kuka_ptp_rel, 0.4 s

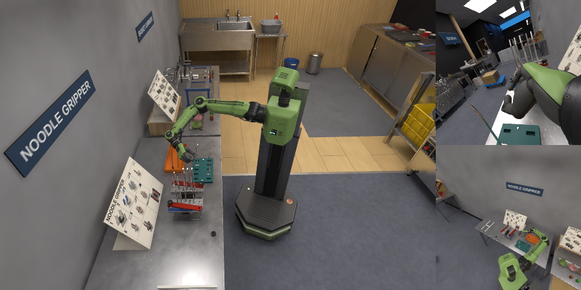R joints -29 92 73 75 125, 398 -418 969, -14 85 -52, 93 28 21, 5, tips 18 33 106, 19 62 108, 7 44 74, -10 40 66. Torso joints 623. Base. Camera 1303 133 1973, -70 -31 -65, -39 92 -2

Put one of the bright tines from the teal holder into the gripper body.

PTP_REL {A1 -0.06, A2 -0.04, A3 0.03, A4 -0.03, A5 -0.07}
GRIP(5.0)
SET_torso({t1 -40.0})
